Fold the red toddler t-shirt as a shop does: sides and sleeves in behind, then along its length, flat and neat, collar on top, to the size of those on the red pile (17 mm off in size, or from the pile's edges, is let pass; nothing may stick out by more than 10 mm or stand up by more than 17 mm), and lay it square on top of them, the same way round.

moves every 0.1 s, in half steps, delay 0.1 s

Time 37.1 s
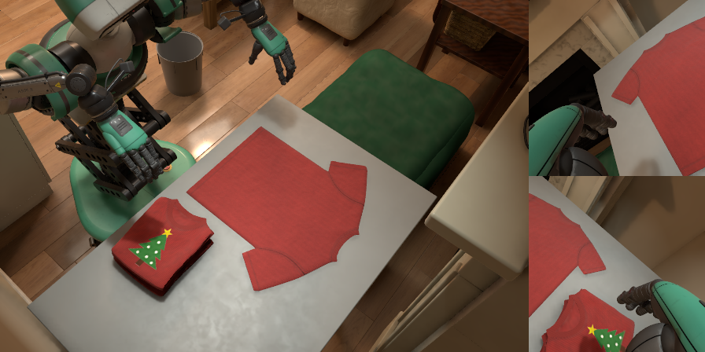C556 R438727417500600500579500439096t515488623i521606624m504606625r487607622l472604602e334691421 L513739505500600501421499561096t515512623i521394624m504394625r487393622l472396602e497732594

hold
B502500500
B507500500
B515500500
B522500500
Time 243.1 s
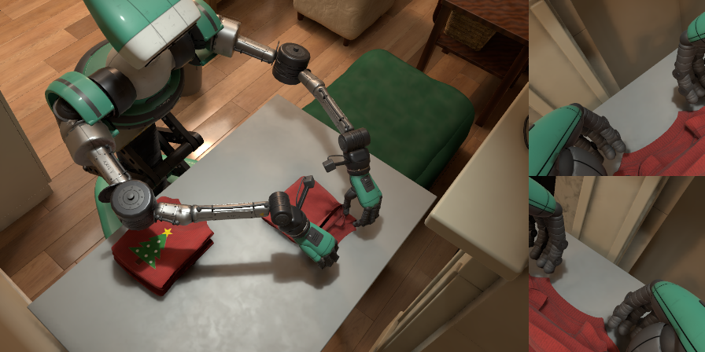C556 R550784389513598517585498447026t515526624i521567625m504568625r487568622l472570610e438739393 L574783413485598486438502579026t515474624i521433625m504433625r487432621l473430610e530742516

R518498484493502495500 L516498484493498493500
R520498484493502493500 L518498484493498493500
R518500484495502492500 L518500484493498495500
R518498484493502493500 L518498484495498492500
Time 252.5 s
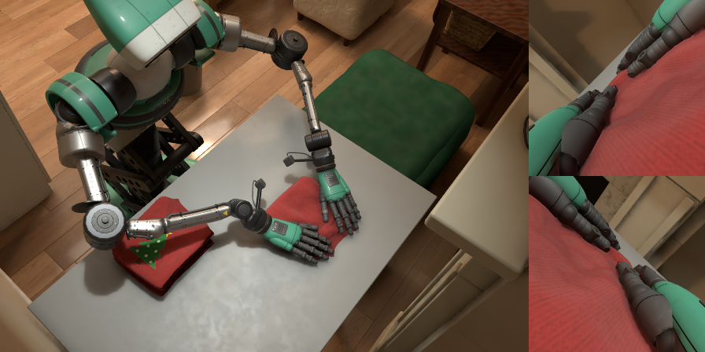C556 R536805400532594491590467472030t555604574i526644596m504654601r482645597l460623585e419751385 L561805427511594469466533588029t556396574i527356597m504347602r482355597l461379588e531754545

Lt500500501
Ri500499502
hold
Lt501500500
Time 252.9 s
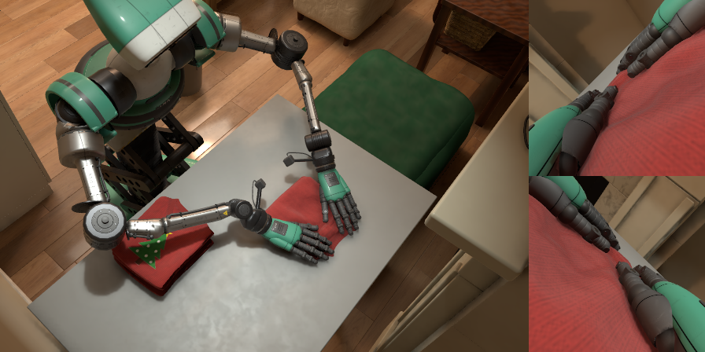C556 R536804400532594491590467472030t555604574i527644597m505654601r482645597l460623585e419751385 L561805427511594469466533588030t556396575i527356597m504347602r482355597l461379588e531754545

Lt501500500
R498496498m499498502 L500492500
R498482498t500500501 L500478500t501500500
R498468498m500498502 L500464500t499500500
R500460500m500500501 L500460500502500498500
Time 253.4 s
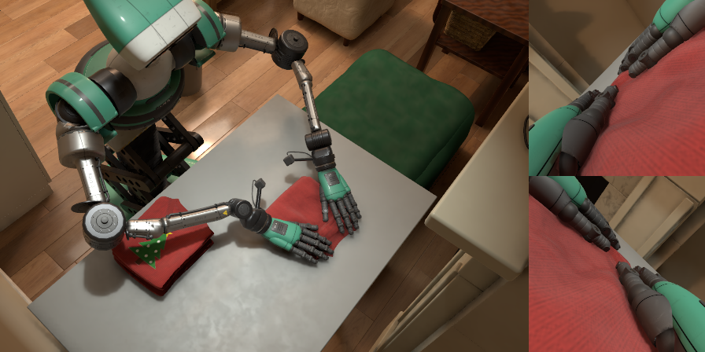C556 R536802400532594491590467472029t556604575i527643598m504652603r482645597l460623585e419749384 L561802427511594469466533588030t557397574i527356597m504347602r482355597l461379588e531753546

R498462502t501500500i500500499m500501499 L498462502t499500500
R498466502m500501499 L498466502t501500500
R494472505i500501499 L494470505t498499500
R489472511t501500500e495480494 L489474509t499499500
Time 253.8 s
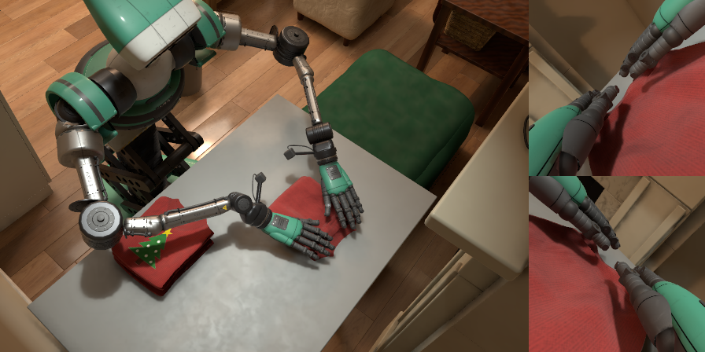C556 R536795400531594491590467472029t557603575i527643597m504653602r482645597l460623585e418746383 L561795427512595470466533588030t557397574i527356597m504347602r482355597l461379588e532750547

R478476518t499501500e489482493 L480476518
R467478530 L469478527
R462482536 L459482535t501500500
R460488537500500502500 L458488539
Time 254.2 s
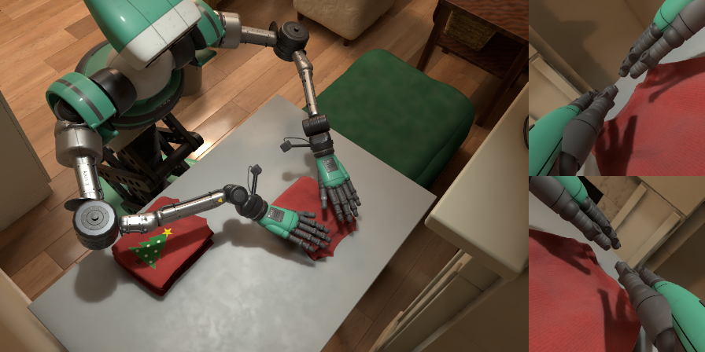C556 R531790404532594491590467472029t555604574i527644597m504653602r482645597l460623585e415744382 L556790431512594470466533588029t556396574i527356597m504347602r482355597l461379588e531749553

R460496537 L460494537
R459502535 L460502537e492492537
R463508534 L463508532t498499500
R467512530 L467514530
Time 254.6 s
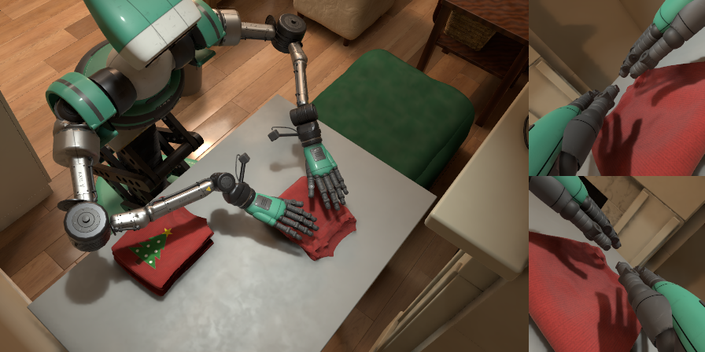C556 R523790412531595491590467472029t555604574i527644597m504653602r482645597l460623585e411745381 L548790439512594470466533588030t557397574i527356597m504347602r482355597l461379588e530748561

R475516525 L474516523
R484518516 L483518514t501500500
R491524507 L491522507
R494528503e500508502 L496530504
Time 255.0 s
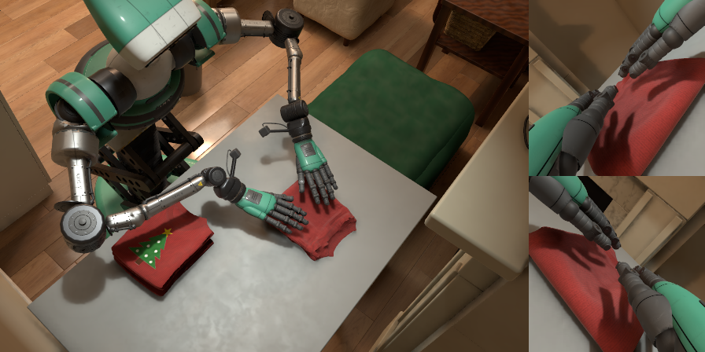C556 R518794416531595491590468472029t555604574i527644597m504653602r482645597l460623585e409748381 L543794443512594470466533588030t557396574i527356597m504347602r482355597l461379588e528749564

R498526502e502504502 L498526502t499500500
hold
hold
R498500500
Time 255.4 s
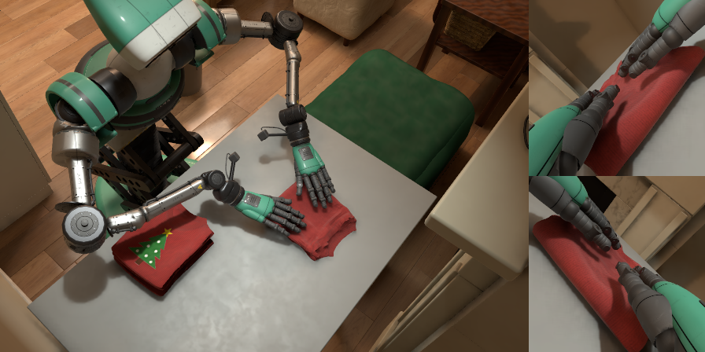C556 R518797416531595491590468472029t555604574i527644597m504653602r482645597l460623585e409748381 L543797443512595470466533588030t557397574i527356597m504347602r482355597l461379588e528750564

Lt498499500
Lt501500500
L500500500
L500502500t500500501
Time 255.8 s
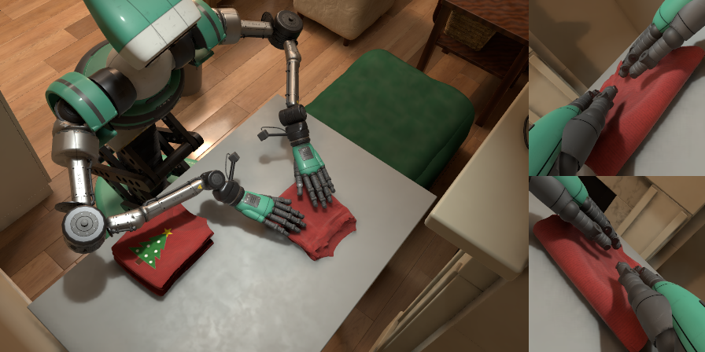C556 R518797416531595491591468472029t555604574i527644597m504653602r482645597l460623585e409748381 L543797443512595470466533588029t556396574i527356597m504347602r482355597l461379588e528750564

Lt499500500
hold
L500500502t497499500
Lt498499500
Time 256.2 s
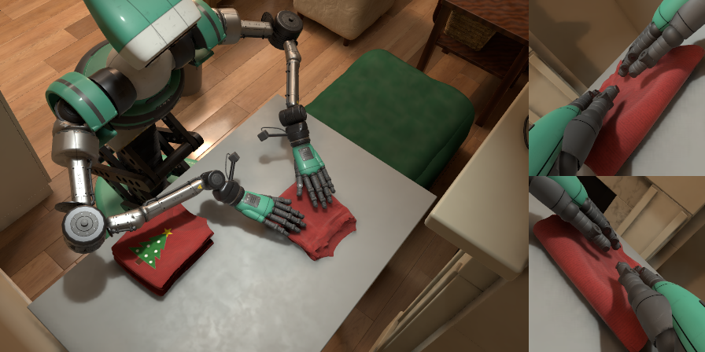C556 R518797416531595491591468472029t555604574i527644597m504653602r482645597l460623585e409748381 L543797443512595470466533588030t557397574i527356597m504347602r482355597l461379587e528750564

Lt498499500
R500504500 L500502500t501500500
R500508500 L500508500
R500510500 L500510500
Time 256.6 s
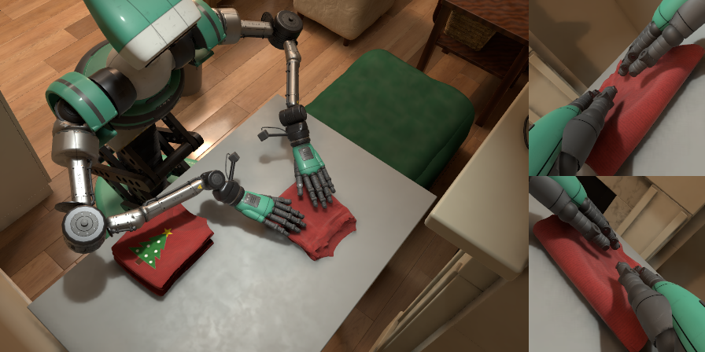C556 R518798416531595491591468472029t555604574i527644597m504653602r482645597l460623585e409748381 L543798443512595470466533588029t555396574i527356597m504347602r482355597l461379587e528751564

R500508500 L500510500t499500500
R500508500 L500508500t501501500
R500510500 L500510500t501500500
R500510500 L500510500t501500500
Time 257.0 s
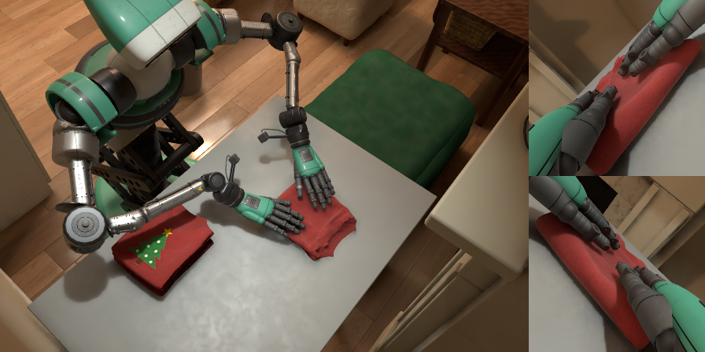C556 R518800416531595491591468472029t555604574i527644597m504653602r482645597l460623585e409749382 L543800443512595470466533588030t555396574i527356597m504347602r482355597l461378587e527752564

R500510500 L500510500
R500510500 L500510500
R498510500 L500510500t501500500
R498510500 L498510500
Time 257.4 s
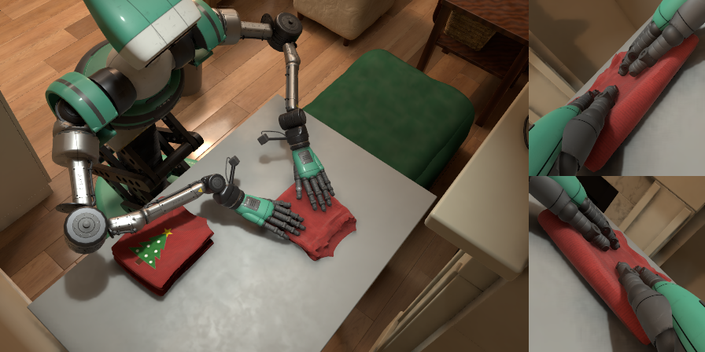C556 R518802416531595491590468472030t555604574i527644597m504654602r482645597l460623585e409751382 L543802443512595470466533588030t556396574i527356597m504346602r482355597l461378587e527753564

R500510500 L498510500
R500510500m500499501 L500510500t499500500
Rm500498502 L500510500l499498498
R500506500500500502500 Lt498499500m501502502
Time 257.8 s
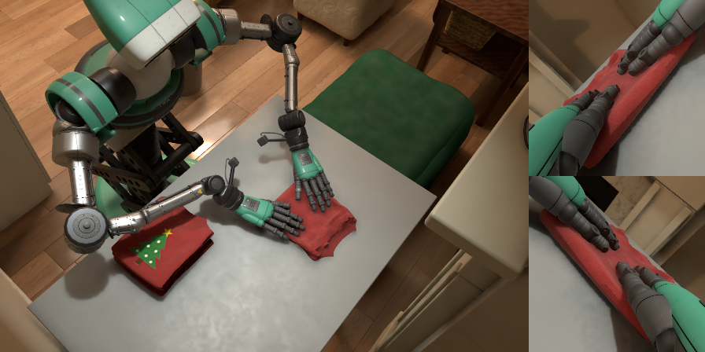C556 R518803416532594490590467472031t555604574i526644596m504655600r482646596l460623585e409751382 L543804443512594469466533588031t558397574i526356596m504345600r482355597l460378587e527753564

Ri500498501m500497503r501499502
Rm500497504 Lt497499500i501501501m501503503r500501501l500499499
Ri501498502r501498502
Rm500496504r500498502 L500504500t500501500m501503504
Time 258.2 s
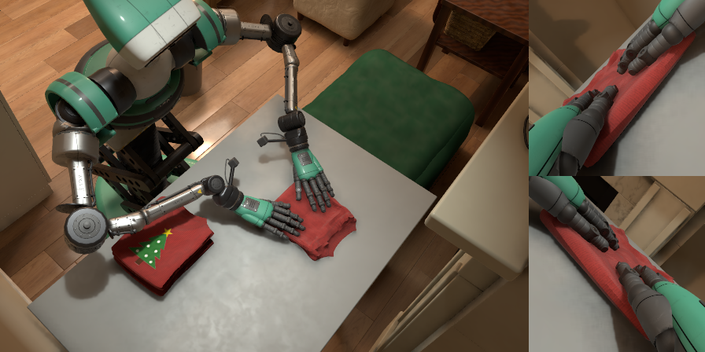C556 R518803416532594490590466472030t555604574i526644596m504655600r483646597l460623585e409752382 L543804443512594468466534588030t555396574i527356596m504345600r482354597l460376584e527754564

Rm500496504r500498502 Lm501504504r500501501
Rm500496504 Li500501502m501504505r500502502
R500504500 L500502500t500500501
R500494500i500499502m500496505r500498502 L500492500t499499501i500502502m500504505
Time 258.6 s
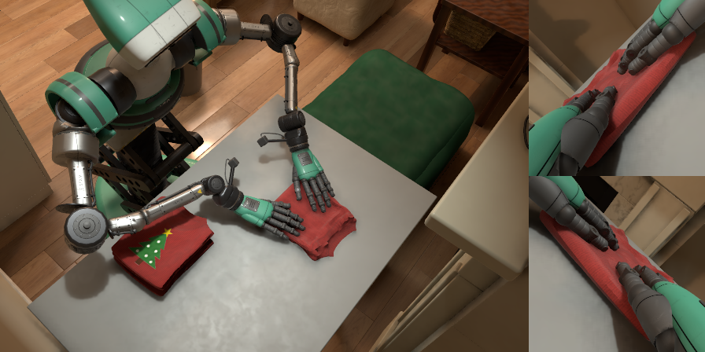C556 R518803416532594490590466473030t555604574i527643596m504654601r483645597l460623585e409752382 L543804443512594468466534588031t555396574i527356596m505346601r483355597l460376584e527753564

R498482500 L498482500t500500501
R500474500 L500474500i500501500
R500470500 L500468500t501500500i500499499r500499500
R500466500i500501499m501500500r500501499 L500464500m500500499r500499499
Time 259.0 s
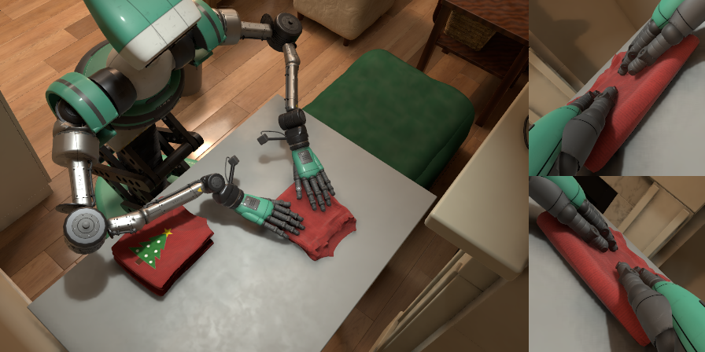C556 R518800416531594490590467472028t555604574i527643598m504651605r483643599l460623585e409750382 L543800443512594469466533588028t555396575i527358598m504349605r483356598l460376584e527752564

R500462500m500502498 L500462500i500499499m500498497
R500460500502502500500m500503497 L500460500500498502500t501500500m500497497
R500458500502504502500e504476496 L500460500500496504500r500501500
R500458500506506501500e506476497 L500456498501492506500r500497496
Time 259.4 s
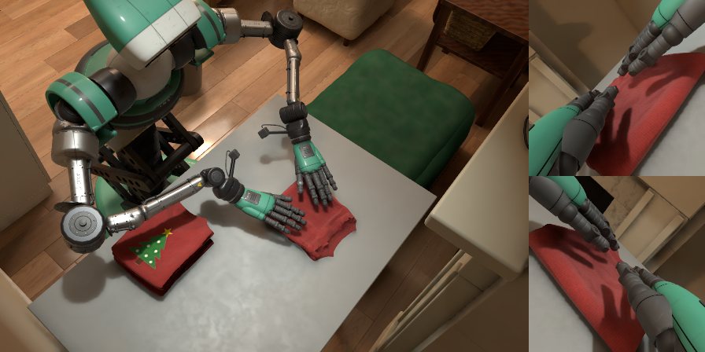C556 R518792416531595491590468471029t555604574i527644597m505653603r483644598l460623585e409746381 L543793443512595470465532588030t557397575i527357597m504347602r483358601l460376584e528749564

R502454500508508501500 L498454498501488508500t501500500
R502456502510510501500 L496454498501488510500t499499500
R502456502510512501500 L498454500501488510500
R502456504508512501500 L498456500499488510500
